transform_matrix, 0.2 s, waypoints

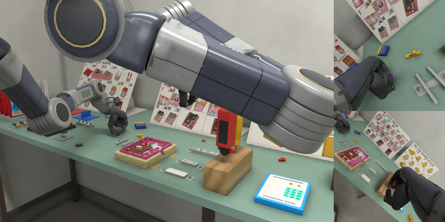R 406 -171 241, 0 0 -100, 99 17 0, 4, tips 18 33 106, 18 61 108, 6 44 74, -10 40 66, -21 39 59. L 641 308 6, 0 0 -100, -100 0 0, 1, tips 18 -34 107, 18 -56 109, 6 -44 64, -10 -41 57, -21 -40 52. Base. Camera -206 -532 428, 79 55 -27, 57 -82 -1
right matrix: -0.170 0.985 0.002 0.406 0.985 0.170 0.001 -0.171 0.001 0.002 -1.000 0.241; gripper: 0.004; thumb: 0.018 0.033 0.106; index: 0.018 0.061 0.108; middle: 0.006 0.044 0.074; ring: -0.010 0.040 0.066; little: -0.021 0.039 0.059
left matrix: 0.002 -1.000 -0.002 0.641 -1.000 -0.002 -0.001 0.308 0.001 0.002 -1.000 0.006; gripper: 0.001; thumb: 0.018 -0.034 0.107; index: 0.018 -0.056 0.109; middle: 0.006 -0.044 0.064; ring: -0.010 -0.041 0.057; little: -0.021 -0.040 0.052
base: 0.000 0.000 0.000

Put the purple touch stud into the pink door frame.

right matrix: -0.170 0.985 0.002 0.406 0.985 0.170 0.002 -0.171 0.001 0.002 -1.000 0.241; thumb: 0.018 0.032 0.106; index: 0.019 0.061 0.108; ring: -0.010 0.041 0.065
left matrix: -0.003 -1.000 -0.012 0.642 -1.000 0.003 -0.004 0.307 0.004 0.012 -1.000 0.007; gripper: 0.000; thumb: 0.018 -0.040 0.103; index: 0.020 -0.048 0.104; middle: 0.006 -0.045 0.062
base: 0.001 0.000 0.000
